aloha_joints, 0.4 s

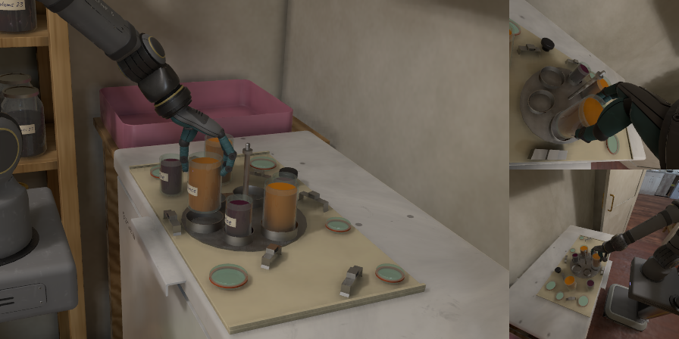R joints -38 -4 -18 134 -53 34 87, 421 59 123, 0 0 -100, 90 -44 0, 53, tips 13 7 105, 18 72 105, 3 72 105. Torso joints 553. Base. Camera 71 -927 562, 38 84 -39, 92 -39 5
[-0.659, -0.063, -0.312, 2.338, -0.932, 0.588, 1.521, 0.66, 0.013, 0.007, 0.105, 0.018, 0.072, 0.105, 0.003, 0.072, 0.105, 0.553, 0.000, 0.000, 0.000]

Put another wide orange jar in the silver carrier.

[-0.655, -0.053, -0.313, 2.343, -0.949, 0.575, 1.540, 0.47, 0.015, 0.037, 0.099, 0.017, 0.052, 0.103, 0.003, 0.061, 0.104, 0.554, 0.000, 0.000, 0.000]
